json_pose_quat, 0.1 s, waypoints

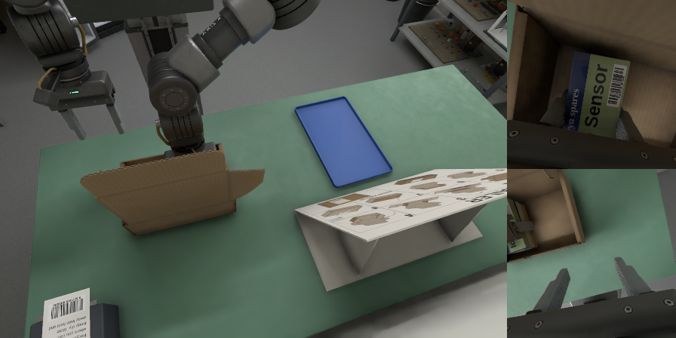R 444 -133 149, 23 -1 -97, -2 -100 0, 70. L 566 46 22, 24 1 -97, 2 -100 -1, 58. Base. Camera 872 77 629, -47 16 -87, 25 97 4
{"right": {"position": [0.444, -0.133, 0.149], "rotation": [0.003, 0.993, -0.011, 0.118], "gripper": 0.070}, "left": {"position": [0.566, 0.046, 0.022], "rotation": [0.004, -0.993, -0.007, -0.120], "gripper": 0.058}, "base": [0.000, 0.000, 0.000]}

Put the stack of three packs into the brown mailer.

{"right": {"position": [0.443, -0.132, 0.149]}, "left": {"position": [0.565, 0.046, 0.020], "rotation": [0.003, -0.993, -0.007, -0.121], "gripper": 0.071}, "base": [0.000, 0.000, -0.001]}
